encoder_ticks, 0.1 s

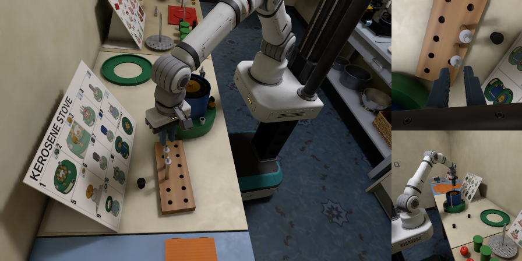R joints -37 43 71 0 66 104, 585 391 168, 0 0 -100, 93 38 0, 18. Torso joints 474. Base. Camera 683 846 722, -25 -63 -73, -96 23 13
1631,2542,2855,2049,2797,3235,18,474,0,0,2048

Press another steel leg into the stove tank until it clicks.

1632,2555,2872,2049,2766,3234,18,474,0,0,2048
